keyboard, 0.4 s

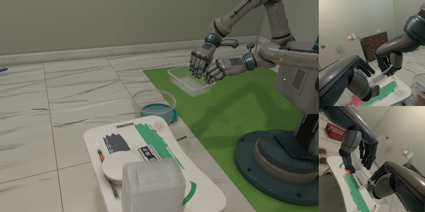R 191 433 959, -19 97 -16, -55 -24 -80, 0, tips 16 44 121, 21 58 122, 4 52 123, -12 51 119, -28 53 107. L 229 418 914, -44 84 32, 88 35 31, 34, tips 15 -23 122, 21 -72 123, 4 -72 123, -12 -72 120, -27 -74 107. Camera 1002, 3 52 85, 100 -6 0

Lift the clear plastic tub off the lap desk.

L> a8 f15 w5 x1
